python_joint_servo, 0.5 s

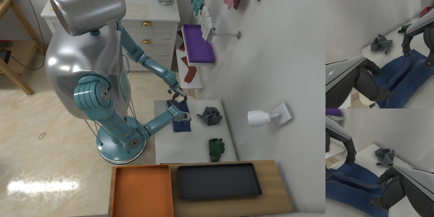R joints 22 14 -37 84 14 -58 42, 474 -83 63, -13 26 -96, 99 0 -14, 49, tips 15 15 124, 21 79 126, 4 79 125. L joints 26 12 -46 83 12 -59 51, 469 44 68, -13 -26 -96, -99 0 14, 49, tips 15 -15 124, 21 -79 126, 4 -79 125. Torso joints 366. Base. Camera 239 -595 1079, 10 50 -86, 99 -7 8
right.servo_j([0.379, 0.237, -0.647, 1.464, 0.239, -1.018, 0.731])
right.gripper.move(0.049)
right.move_thumb(0.015, 0.015, 0.124)
right.move_index(0.021, 0.079, 0.126)
right.move_middle(0.004, 0.079, 0.125)
left.servo_j([0.449, 0.216, -0.796, 1.446, 0.202, -1.038, 0.889])
left.gripper.move(0.049)
left.move_thumb(0.015, -0.015, 0.124)
left.move_index(0.021, -0.079, 0.126)
left.move_middle(0.004, -0.079, 0.125)
torso.move(0.366)
base.move(0.000, 0.000, 0.000)

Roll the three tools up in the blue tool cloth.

right.servo_j([0.467, 0.204, -0.670, 1.311, 0.134, -0.972, 0.707])
right.gripper.move(0.044)
right.move_thumb(0.016, 0.017, 0.124)
right.move_index(0.021, 0.076, 0.125)
right.move_middle(0.004, 0.077, 0.125)
left.servo_j([0.503, 0.168, -0.831, 1.324, 0.072, -1.017, 0.892])
left.gripper.move(0.044)
left.move_thumb(0.015, -0.018, 0.124)
left.move_index(0.021, -0.077, 0.125)
left.move_middle(0.004, -0.077, 0.125)
